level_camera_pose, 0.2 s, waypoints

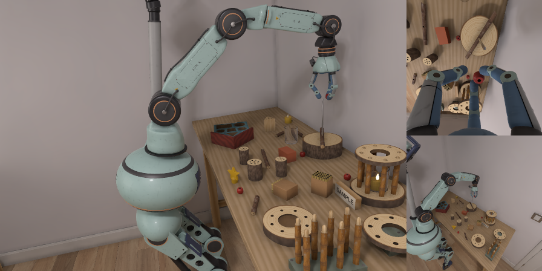R 436 319 1126, 0 100 0, 96 0 -27, 26, tips 0 -23 147, 18 10 147, -18 10 147. Base. Camera 584, -4 35 93, 99 12 0
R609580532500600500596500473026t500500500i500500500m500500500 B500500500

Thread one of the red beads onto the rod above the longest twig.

R612578536500600500595500468011i494499498m506499498
